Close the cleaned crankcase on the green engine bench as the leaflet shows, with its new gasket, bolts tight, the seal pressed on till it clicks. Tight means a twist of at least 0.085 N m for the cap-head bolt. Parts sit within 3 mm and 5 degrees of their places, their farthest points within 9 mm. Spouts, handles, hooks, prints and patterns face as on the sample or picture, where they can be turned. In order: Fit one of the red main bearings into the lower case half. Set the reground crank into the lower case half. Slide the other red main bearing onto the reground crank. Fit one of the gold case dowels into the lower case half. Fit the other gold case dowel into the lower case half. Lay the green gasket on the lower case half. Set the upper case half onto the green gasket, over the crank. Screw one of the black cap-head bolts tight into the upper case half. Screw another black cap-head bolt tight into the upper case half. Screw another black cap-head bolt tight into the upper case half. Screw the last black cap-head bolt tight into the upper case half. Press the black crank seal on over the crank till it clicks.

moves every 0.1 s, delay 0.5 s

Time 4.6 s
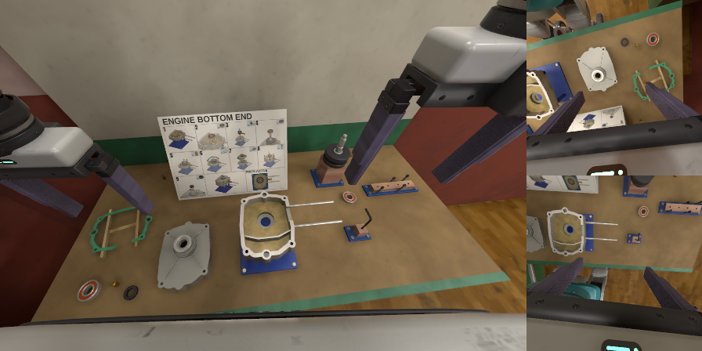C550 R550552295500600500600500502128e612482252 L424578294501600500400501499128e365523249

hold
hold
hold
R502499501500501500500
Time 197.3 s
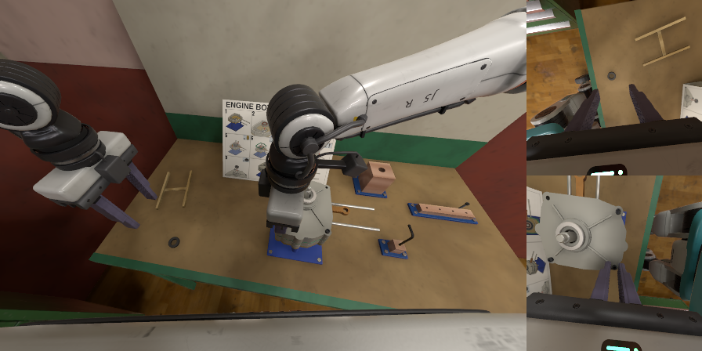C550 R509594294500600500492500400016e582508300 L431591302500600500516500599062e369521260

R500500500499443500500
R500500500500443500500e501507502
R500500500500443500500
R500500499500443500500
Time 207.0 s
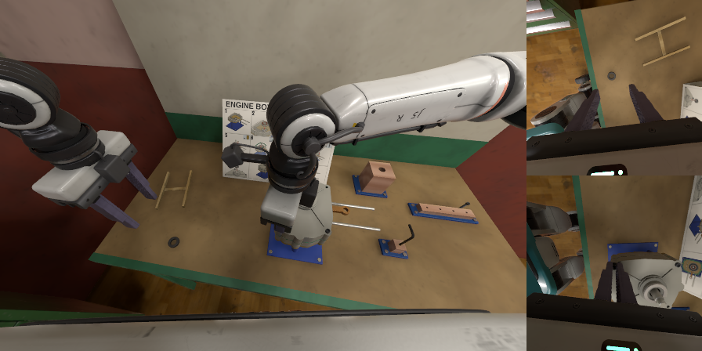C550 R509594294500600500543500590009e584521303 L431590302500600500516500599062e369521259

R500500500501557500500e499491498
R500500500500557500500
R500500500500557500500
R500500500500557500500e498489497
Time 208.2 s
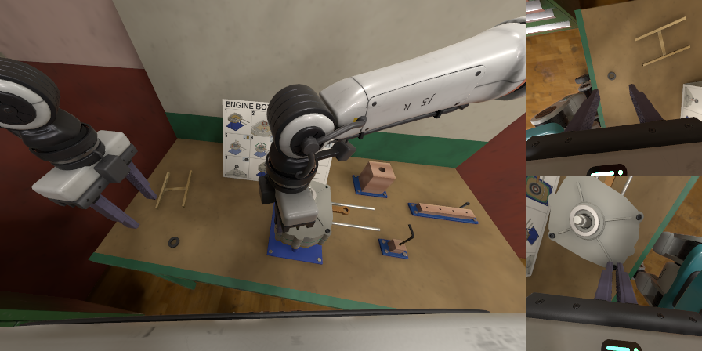C550 R509594294500600500507500400009e582511300 L431590302500600500516500599062e369521259

R500501501501557500500
R500501501501557500500
R500501501501557499500
R500501501501557499500e493484494
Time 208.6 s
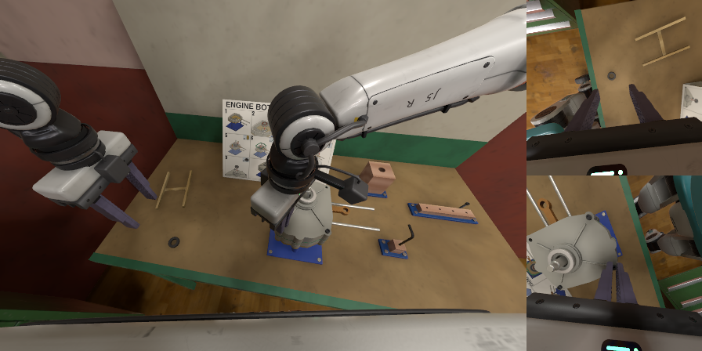C550 R509594294500600500436500423009e581507299 L431591302500600500516500599062e369521260

R500501501501557499500
R500501501500557499500
R500500501500553500510
R501500501500532500508
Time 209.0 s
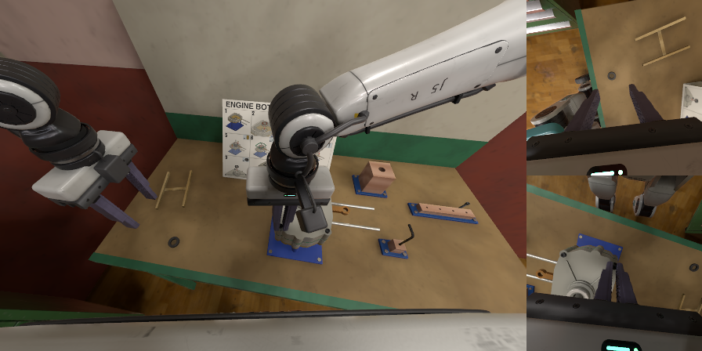C550 R509594294499600500400499500009e580501298 L431590302500600500516500599062e369521260

R501500501501511499500
hold
R500499501500499500500
hold
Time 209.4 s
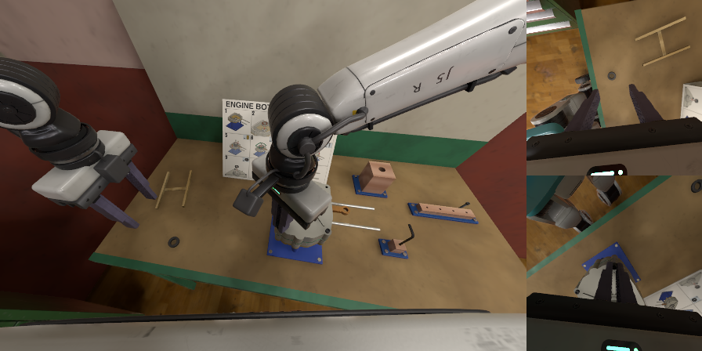C550 R509594294500600500445500583009e577495295 L431590302500600500516500599062e369521260

R500500499
hold
hold
hold
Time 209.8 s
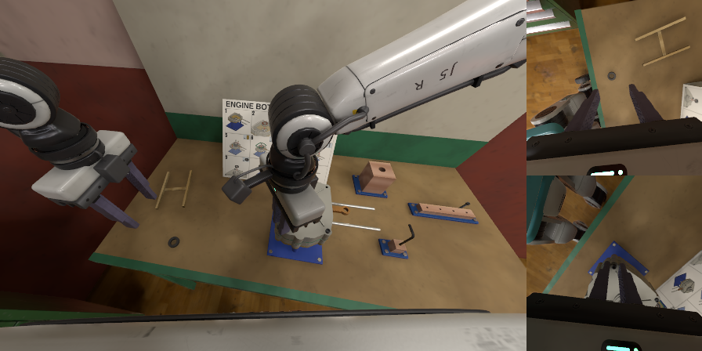C550 R509594294500600500462500592017e576493294 L431590302500600500516500599062e369521259

R500500500500476500500
R500500500500451500500
R501500501500444500500e506512506
R501500501500443500500
R500500500500443500500
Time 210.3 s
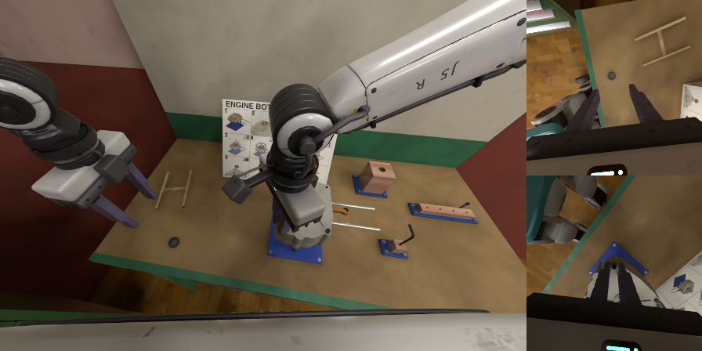C550 R509594294500600500461500592017e576493294 L431590302500600500516500599062e369521259

R500500500500443500500
R500500500499443500500
R500500500499443500500e503511504
R500500500500443500500
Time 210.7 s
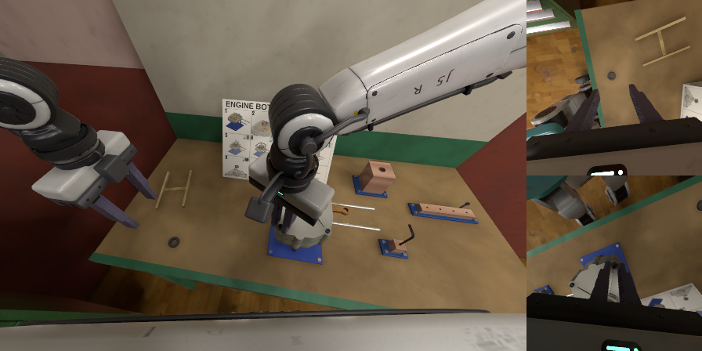C550 R509594294500600500417500556017e578497296 L431590302500600500516500599062e369521259

R500500500500443500500
R500500500499443501500e503509502
R500500500499443501500
R499500499500443500500
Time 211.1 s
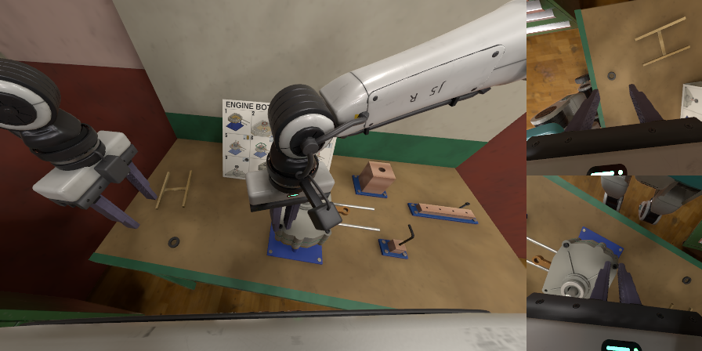C550 R509594295500600500404500471017e581504298 L431591302500600500516500599062e369521259

R500500500500443500500
R500500500500443500500
R500500500500443500500e501507502
R500500500499443500500
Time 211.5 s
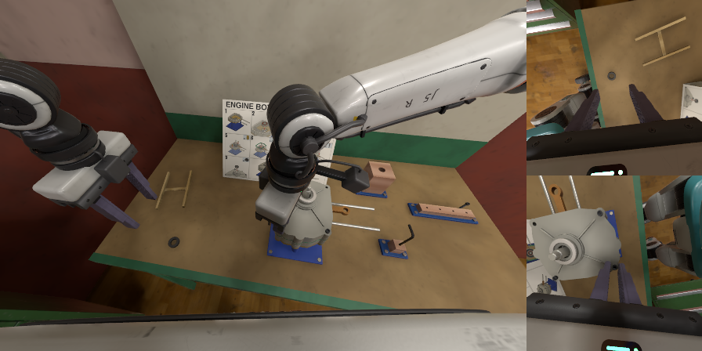C550 R510594295500600500461500408017e582508300 L431591302500600500516500599062e369521259

R500501500499443500500
R500501500500443500500e501505501
R500500500500443500500
R500500500500443500500
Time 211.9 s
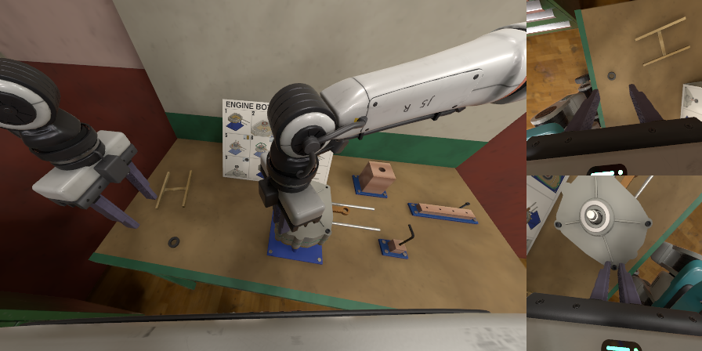C550 R510594295500600500536500407017e583513301 L431590302500600500516500599062e369521259

R500500500499443500500
R500500500499443500500e500504501
R500500500500443500500
R500500500500443500500
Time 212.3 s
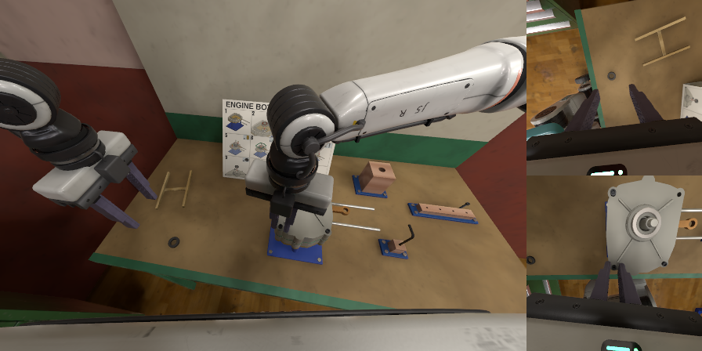C550 R509594294500600500598500479017e583516302 L431590302500600500516500599062e369521259

R500501500500447500500
R500501500500467500500
R500500500500489500500
hold
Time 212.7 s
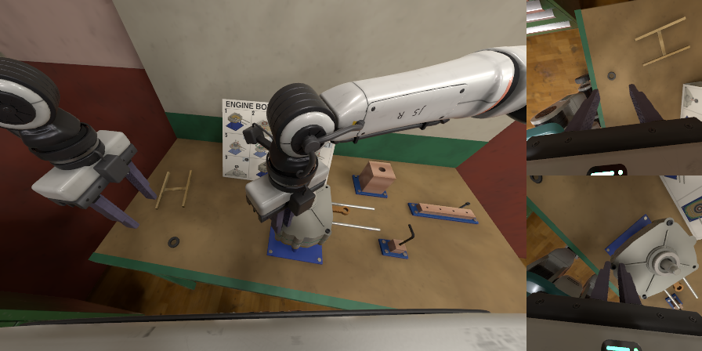C550 R509594294500600499579500562017e583519302 L431590302500600500516500599062e369521259

hold
R500500500500500500484
hold
hold
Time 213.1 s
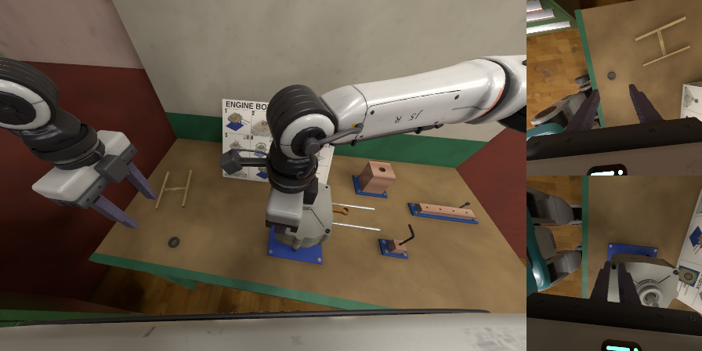C550 R509594294500600500518500598017e584522303 L431590302500600500516500599062e369521259

hold
R500500500500504500500
R500500500500525500500
R500500500500546500500e500493499
R500501501500555500500
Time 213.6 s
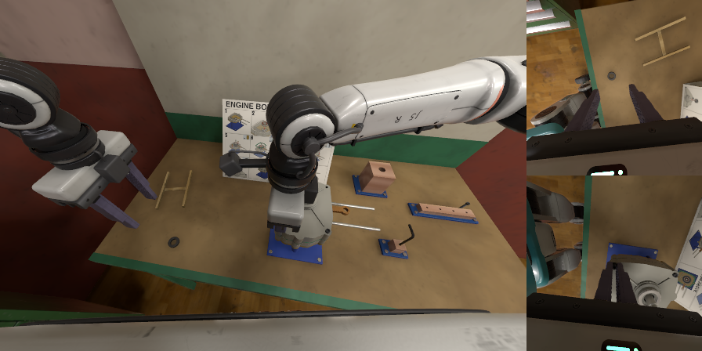C550 R509594294500600500517500599008e584522303 L431590302500600500516500599062e369521260

R500501501501557500500
R500501501501557500500e499491498
R500501501500557500500
R500501501500557500500
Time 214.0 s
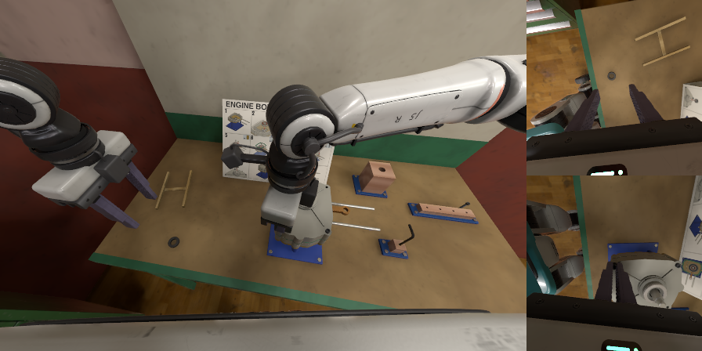C550 R509594294500600500542500591008e584522303 L431590302500600500516500599062e369521259

R500501501500557500500
R500501501500557499500
R500501501500557499500e498489498
R500501501501557500500
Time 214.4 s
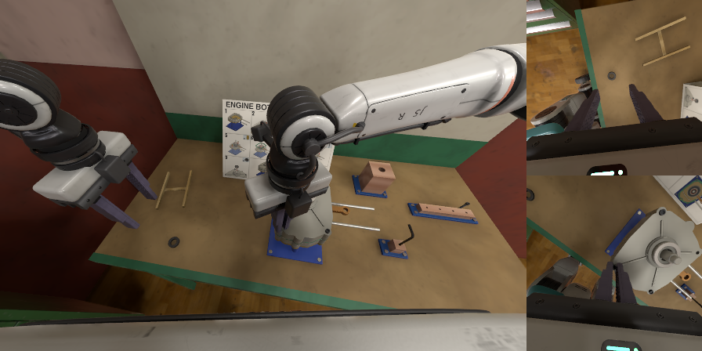C550 R509594294500600500596500526008e583518302 L431590302500600500516500599062e369521260

R500501501501558500500
R501501501501557499500
R501501501501557499500
R501501501500557500500e498489497
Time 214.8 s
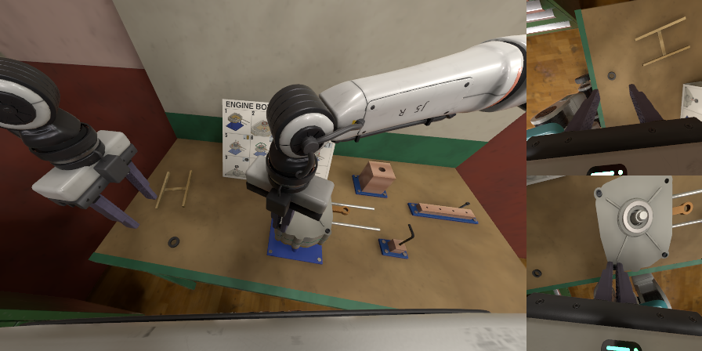C550 R509594294500600499582499443008e583516302 L431590302500600500516500599062e369521260

R501501501500557500500
R501501501501557499500
R501501501501557499500
R501501501501557499500
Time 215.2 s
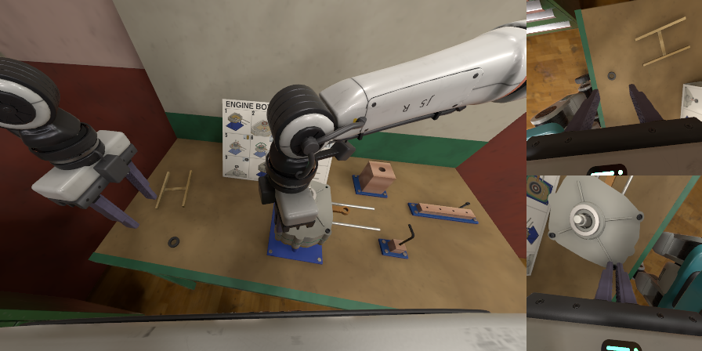C550 R509594294500600500508500400008e582512301 L431590302500600500516500599062e369521260

R501501501500557499500e495487496
R501501501500557499500
R501501501501557499500
R501501501501557499500
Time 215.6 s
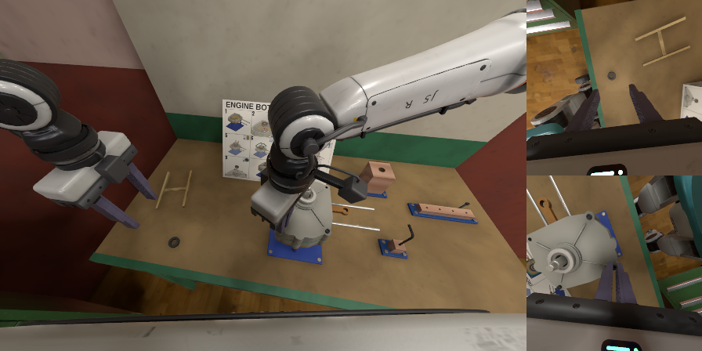C550 R509595294500600500436499423008e582508300 L431591302500600500516500599062e369521260

R501501501501558499500e493485494
R501501501501558499500
R501501501500553499510
R501500501500532499509
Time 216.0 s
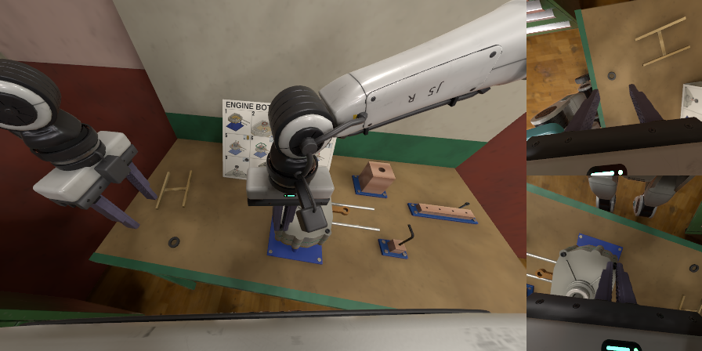C550 R509595294500600499400500500008e580503298 L431591302500600500516500599062e369521260

R501500501501511499500
hold
hold
hold
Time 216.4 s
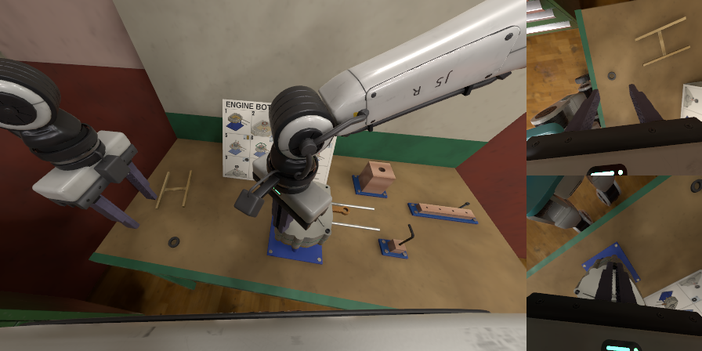C550 R509595294500600500445500583008e578497296 L431590302500600500516500599062e369521260

hold
hold
R498499499499475500500
R497498499499450501500
R498499500500442501500e505512505
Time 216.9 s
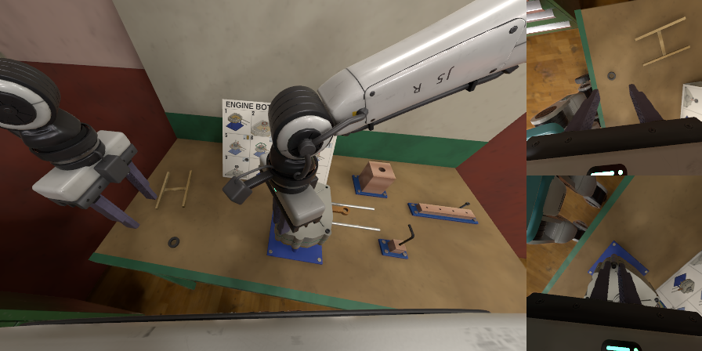C550 R509595295500600500461500592017e577494295 L431590302500600500516500599062e369521260

R499500499500442500500
R500500498500442500500
R500500499500442500500
R500500499499442500500
R500500499499442500500e503510504
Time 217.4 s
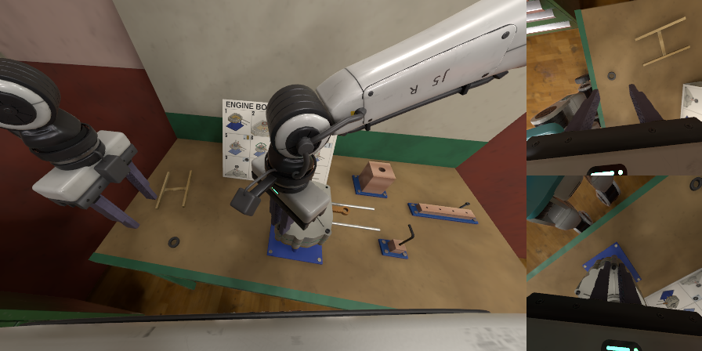C550 R509594294500600500430500572017e578497296 L431590302500600500516500599062e369521259

R500500499500442501500
R500500499500442501500
R500500499500442500500
R500500500500442500500e501508502
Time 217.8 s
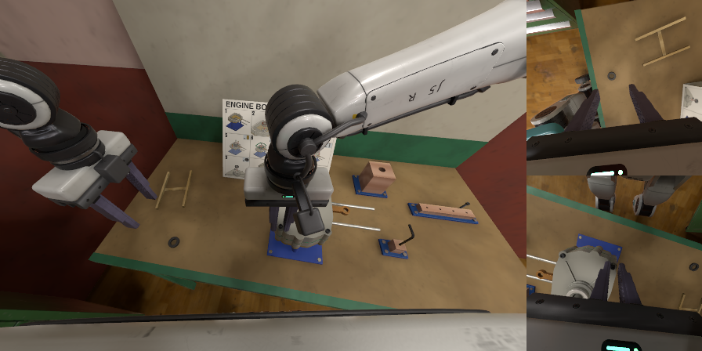C550 R509594294500600500400500501017e580503298 L431590302500600500516500599062e369521259

R500500499499442500500
R500500499499442500500
R500501499500442500500e501507502
R500500499500441500500
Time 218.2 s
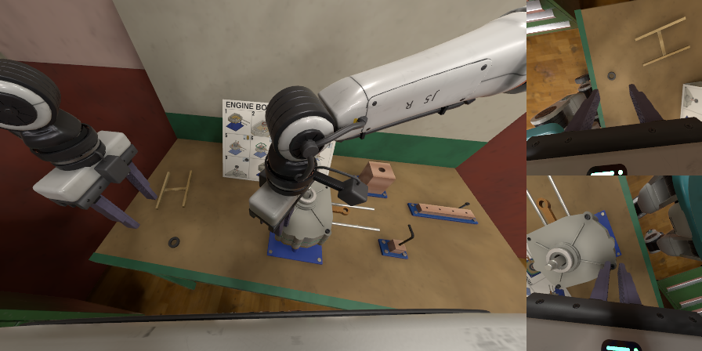C550 R509594293500600500436500423017e581508300 L431591302500600500516500599062e369521260

R500500499500441500500
R500501499499442500500
R502502500499442500500e502507501
R502504500500446500484
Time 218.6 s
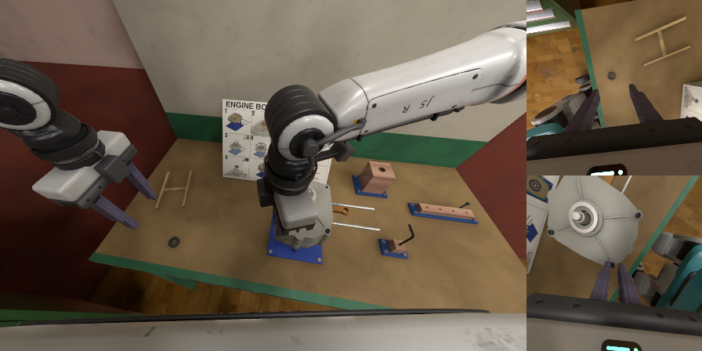C550 R509594293500600500531500405017e582513301 L431590302500600500516500599062e369521260

R502503500500467500500
R501501500500489500500
hold
hold
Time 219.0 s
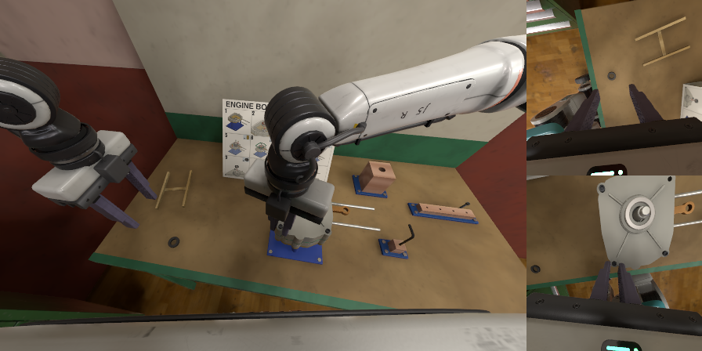C550 R509594293500600500594500465017e582517302 L431590302500600500516500599062e369521259

hold
R500500500500504500500
R498500500500525500500
R497500500500547500500
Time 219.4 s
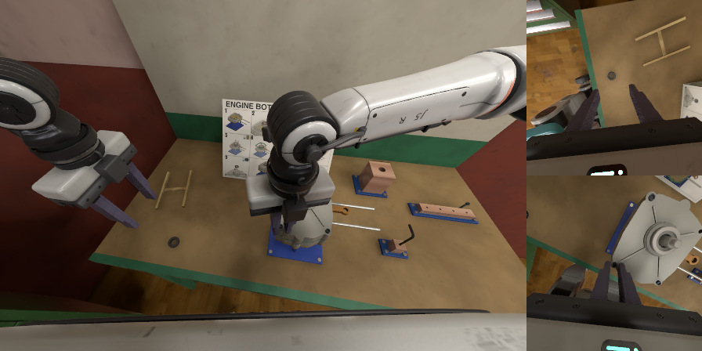C550 R510595293500600500599500517017e583519302 L431590302500600500516500599062e369521259

R497500501500556500500e496491499
R497500501500558500500
R497500502501558500500
R498500503501558499500
